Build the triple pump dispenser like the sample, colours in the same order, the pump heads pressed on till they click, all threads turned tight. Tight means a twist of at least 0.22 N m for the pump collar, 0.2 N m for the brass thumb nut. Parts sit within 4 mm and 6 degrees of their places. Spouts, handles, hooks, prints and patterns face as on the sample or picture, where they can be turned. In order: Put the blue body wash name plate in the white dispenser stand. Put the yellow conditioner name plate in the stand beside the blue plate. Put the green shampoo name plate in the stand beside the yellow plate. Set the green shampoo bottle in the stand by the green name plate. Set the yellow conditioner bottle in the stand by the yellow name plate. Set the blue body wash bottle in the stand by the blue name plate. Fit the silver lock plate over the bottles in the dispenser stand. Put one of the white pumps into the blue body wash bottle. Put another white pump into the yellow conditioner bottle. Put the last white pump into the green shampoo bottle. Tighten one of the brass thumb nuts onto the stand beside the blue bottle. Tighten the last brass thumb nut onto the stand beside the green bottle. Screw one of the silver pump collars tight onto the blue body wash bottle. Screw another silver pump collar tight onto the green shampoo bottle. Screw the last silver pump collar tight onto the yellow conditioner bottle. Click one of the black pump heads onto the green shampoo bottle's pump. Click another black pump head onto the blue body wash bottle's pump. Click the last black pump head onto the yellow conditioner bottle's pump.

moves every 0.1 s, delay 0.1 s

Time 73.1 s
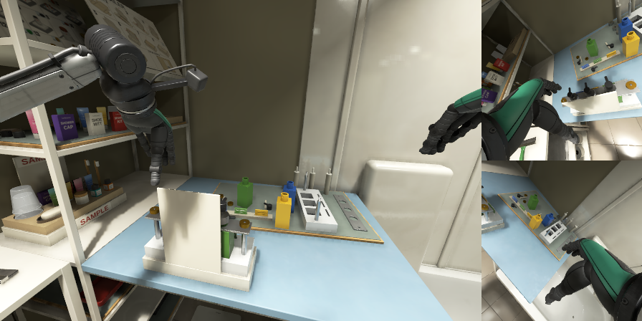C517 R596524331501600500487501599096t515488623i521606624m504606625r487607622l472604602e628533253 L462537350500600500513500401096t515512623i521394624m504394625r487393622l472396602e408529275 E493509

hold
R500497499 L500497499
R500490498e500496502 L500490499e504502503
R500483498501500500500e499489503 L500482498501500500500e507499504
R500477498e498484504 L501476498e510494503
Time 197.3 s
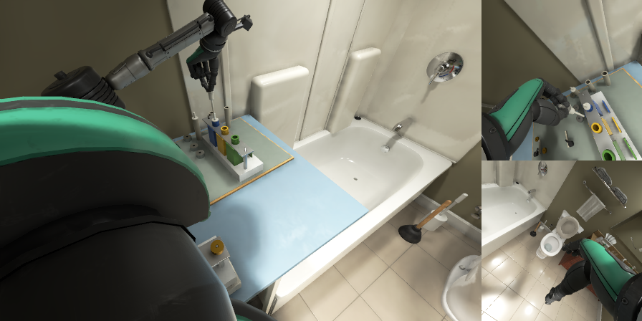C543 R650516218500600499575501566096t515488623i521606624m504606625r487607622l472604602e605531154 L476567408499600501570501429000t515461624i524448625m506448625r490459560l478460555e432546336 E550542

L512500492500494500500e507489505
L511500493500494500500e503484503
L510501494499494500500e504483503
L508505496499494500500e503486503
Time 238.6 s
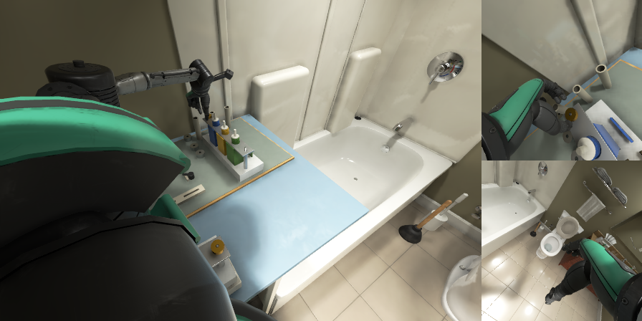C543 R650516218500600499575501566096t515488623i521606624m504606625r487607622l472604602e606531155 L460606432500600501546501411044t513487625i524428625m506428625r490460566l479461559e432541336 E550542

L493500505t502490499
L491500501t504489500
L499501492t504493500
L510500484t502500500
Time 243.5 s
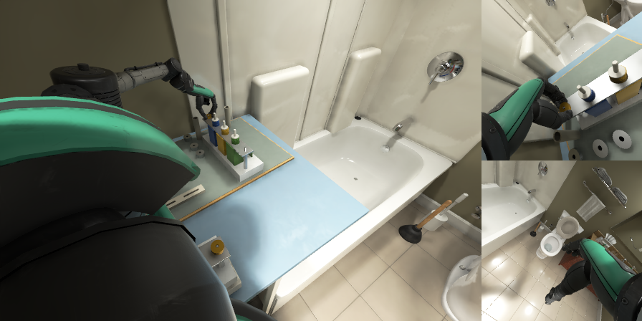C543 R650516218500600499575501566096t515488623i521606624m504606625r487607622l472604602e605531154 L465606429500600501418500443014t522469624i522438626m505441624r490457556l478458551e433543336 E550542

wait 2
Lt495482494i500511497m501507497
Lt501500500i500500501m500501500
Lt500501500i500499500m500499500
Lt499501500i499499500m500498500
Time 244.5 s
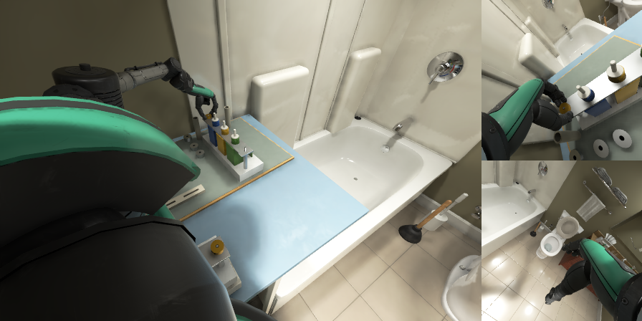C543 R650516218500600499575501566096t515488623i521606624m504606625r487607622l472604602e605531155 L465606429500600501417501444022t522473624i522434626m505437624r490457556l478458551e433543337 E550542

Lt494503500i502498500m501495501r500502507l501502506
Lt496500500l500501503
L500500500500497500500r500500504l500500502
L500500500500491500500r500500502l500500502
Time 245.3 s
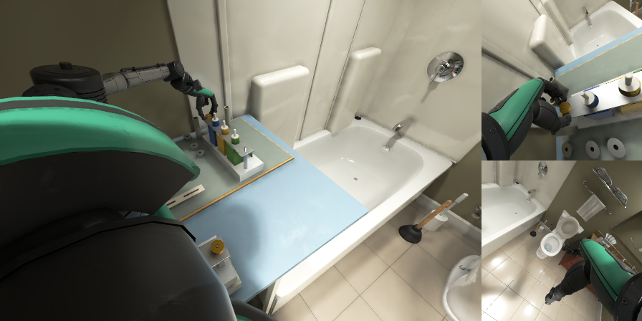C543 R650516218500600499575501566096t515488623i521606624m504606625r487607622l472604602e606531155 L464606429499600500439500421030t516476624i524431625m506431625r490459565l478460558e428541333 E550542

L501499500501464500500
L500500501500464500500l500501501
L500500501500467500500
L500499501501475500500
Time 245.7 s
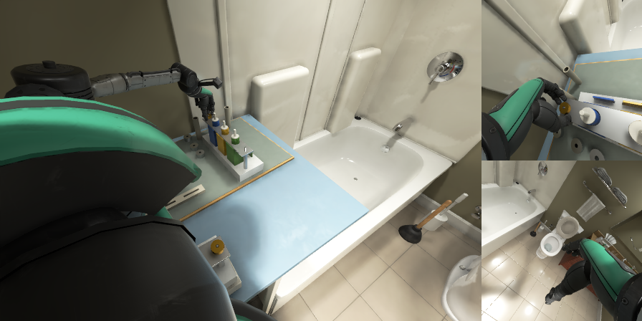C543 R650516218500600499575501566096t515488623i521606624m504606625r487607622l472604602e605531155 L465605429499600500486500401030t516476624i524431625m506431625r490459566l479461559e424540331 E550542

L500499500501484500500
L500500500500492500500
hold
hold
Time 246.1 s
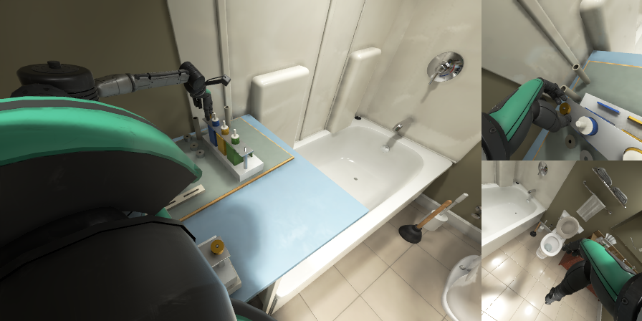C543 R650516218500600499575501566096t515488623i521606624m504606625r487607622l472604602e605531155 L465605429500600501507501400030t516476624i524431625m506431625r490459566l478461559e425540332 E550542

hold
Lt499497500i500503500m501503500
Lt499495500i500505500m501505500
Lt500495500i500505500m500505500
Lt500498500i500505500m500505500
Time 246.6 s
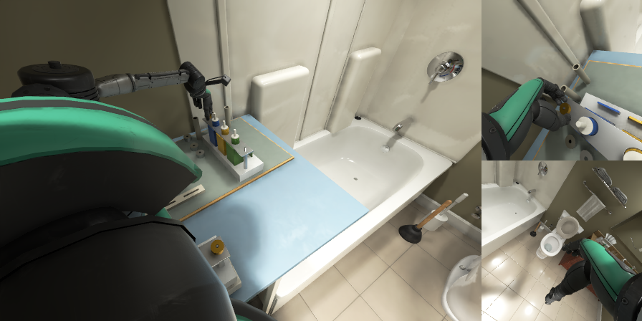C543 R650516218500600499575501566096t515488623i521606624m504606625r487607622l472604602e605531155 L465605429499600501507501400024t515473625i524434625m507434625r490459566l478461559e425540332 E550542

L500500500t500501500i500505500m500505500
Li500506500m500505500
Lt501491498i499503499m500503499
Lt502476493i498508497m499508496r500500498l501499498
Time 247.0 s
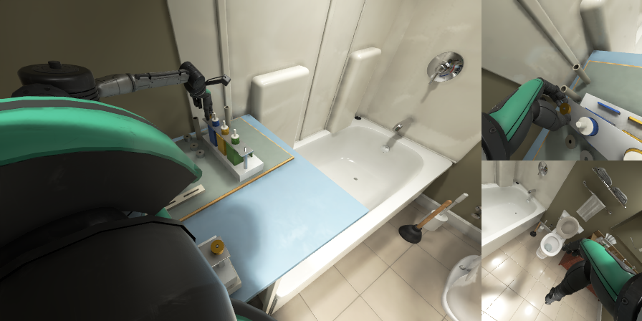C543 R650516218500600499575501566096t515488623i521606624m504606625r487607622l472604602e605531155 L465605429499600501507501400021t515474625i524438626m507438626r490459566l478461559e425540332 E550542

Lt504464486i497514494m499514493r500500497
Lt505464484i498517493m499515492r500500497l501500497
L500500500499502500500t505464484i498519492m499517491r500500497l500500498
L500500500499510500500r500500497l500500498
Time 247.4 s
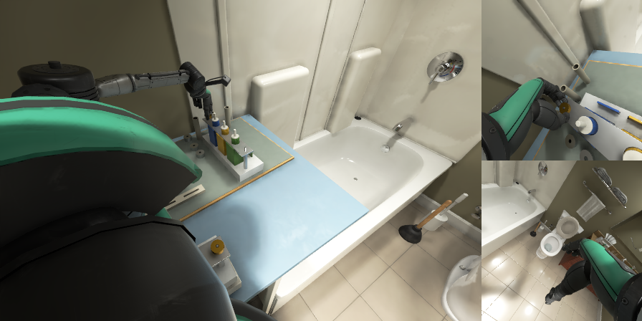C543 R650516218500600499575501566096t515488623i521606624m504606625r487607622l472604602e606531155 L465606429499600501506501400016t514470624i524439625m506439625r490459563l479461557e425540332 E550542

L500499500500519500500t505468487i496517494m499515493r500500497l501499498
L500499500500524500500t504473490i496514495m500512495r500500497l501499498
L501500500500524500500t503469487i496517493m500512494l500499498
L501500500500520499500t502466485i496519492m500513493r500499497l500500498
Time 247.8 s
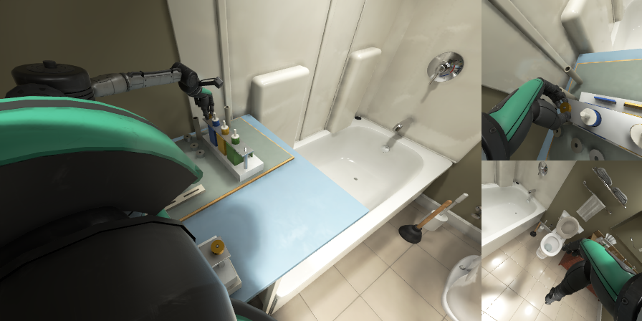C543 R650516218500600499575501566096t515488623i521606624m504606625r487607622l472604602e606531155 L465605429499600500478500402016t518470624i524438626m505441624r490459559l479460554e424540331 E550542

L502499499500516499500t500464484i496521492l500500498
L502499499501509500500l500499498
Lt497466484i498522491r499499499
L502499499500501500500t496466484
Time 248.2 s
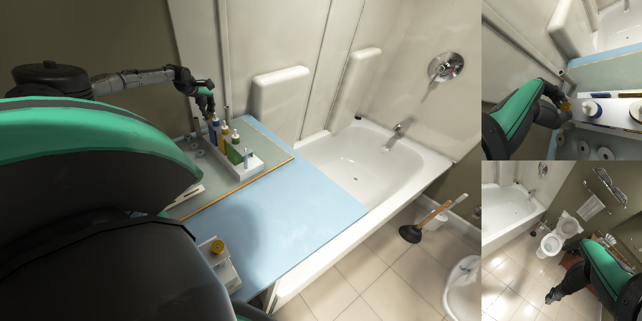C543 R650516218500600499575501566096t515488623i521606624m504606625r487607622l472604602e606531154 L464606429500600501461501408015t521469624i523436626m505442624r490459557l478459551e424540331 E550542

hold
hold
L502499500500506500500t495467485i494520492m501513494r500499499
L501499501500512500500
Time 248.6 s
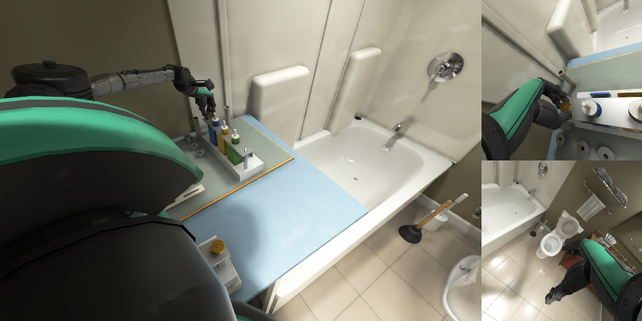C543 R650516218500600499575501566096t515488623i521606624m504606625r487607622l472604602e606531155 L464606429500600501460501408013t520468624i527438625m505441624r490458556l478459551e424540331 E550542

L501499501500514500500
L502499500500514500500t493467484m500512494
L502499500499509500500
hold
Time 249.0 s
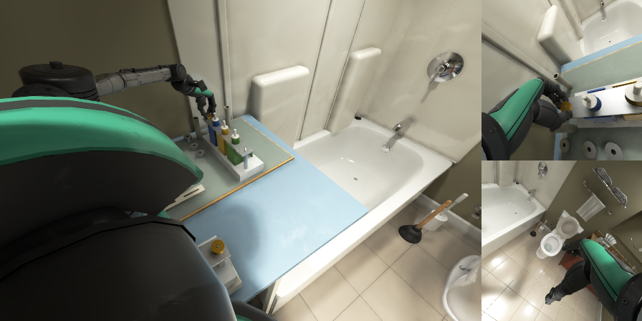C543 R650516218500600499575501566096t515488623i521606624m504606625r487607622l472604602e606531155 L464606430499600501444501417013t522468624i526437626m505443624r490457556l478459551e426540332 E550542

Lt491467484i495522491
L502499500500501500500
Lt490467484
L502499500500502500500
L502499500500506500500t489467484m501510495
L502499500499511500500
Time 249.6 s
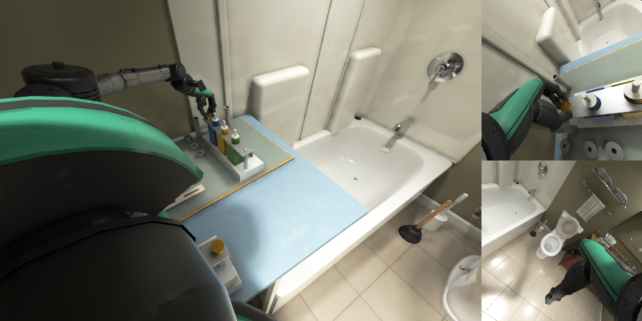C543 R650516218500600499575501566096t515488623i521606624m504606625r487607622l472604602e606531155 L464606430499600501442501418013t521468624i526437626m505443624r490457556l478459551e426541332 E550542

L502499500499513500500t488467484
L502499499500513500500
L503499499500509500500
hold
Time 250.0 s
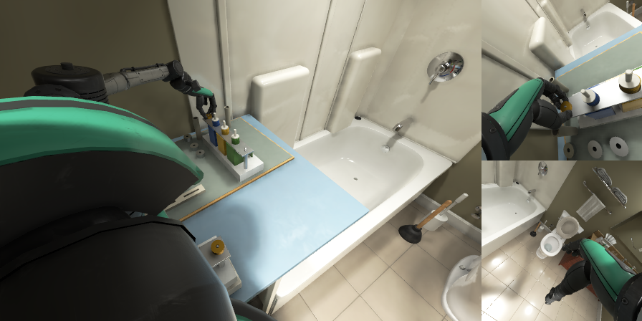C543 R650516218500600499575501566096t515488623i521606624m504606625r487607622l472604602e606531154 L464606430499600502430501428013t521469624i526437626m505444624r490457556l478459551e429541334 E550542

hold
L503499498499506500500
L503499497499511500500
L504499497499513500500
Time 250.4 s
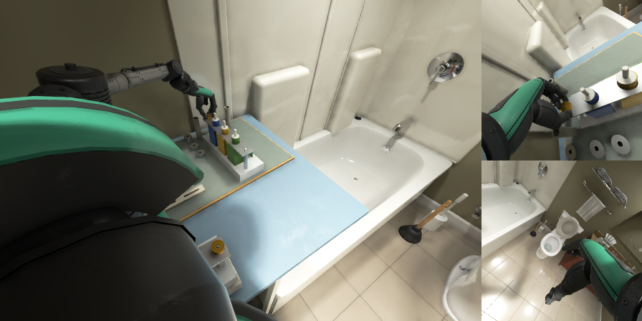C543 R650516218500600499575501566096t515488623i521606624m504606625r487607622l472604602e606531155 L464606430499600502427501432013t521469624i526437626m505444624r490457556l478459551e430542334 E550542

L504499497499512500500
L504499497499508500500
hold
hold
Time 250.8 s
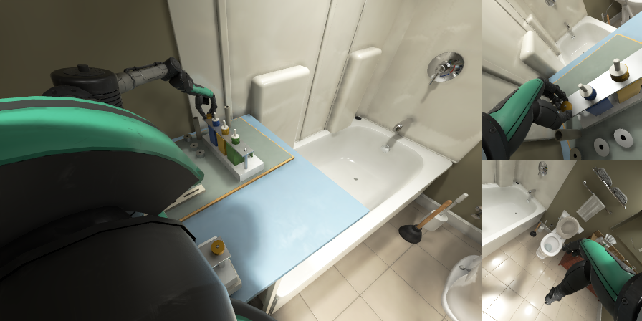C543 R650516218500600499575501566096t515488623i521606624m504606625r487607622l472604602e606531154 L464606430499600502419500442013t522469624i525437626m505444624r490457556l478459551e433543336 E550542

Lt492473489i496518493m501506496
Lt495491498i499506499m500502499
Lt500501500i500499500m500499500
L503499497499502500500t499501500i500499500m500498500
L503499497t499501500i500498500m500497500
Lt499502500i500498500m500497500
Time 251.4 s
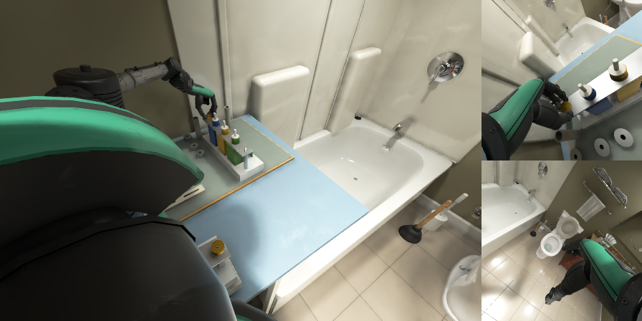C543 R650516218500600499575501566096t515488623i521606624m504606625r487607622l472604602e606531154 L464606430499600502418500443016t523471624i526435626m505443624r490457556l478459551e434543336 E550542

Lt498505500i500495500m500491501r500501501l500501501
Lt494507500i499496500m501487501r500503503l501502503
Lt494503500i499498499m501488500r500502506l501502505
L499500499500500500500i499500499m501496500r500501504
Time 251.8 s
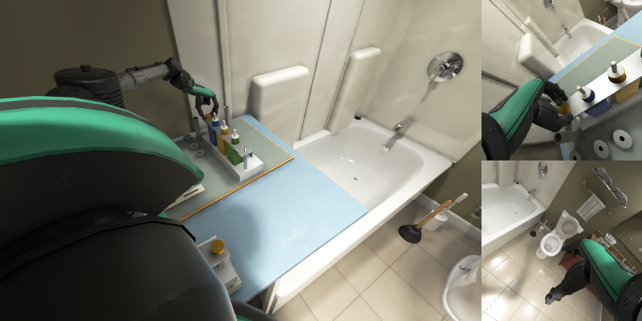C543 R650516218500600499575501566096t515488623i521606624m504606625r487607622l472604602e605531155 L465605429500600501417500444030t519477624i525430626m505432625r490460558l479460553e434543337 E550542

L499498500t498501500i499498499m501498500r500500503
L498489499500501500500i499498500r500500502l500500502
L497478496500503500500t499501500r500500502
L490476484500509500500r500500502l500500502
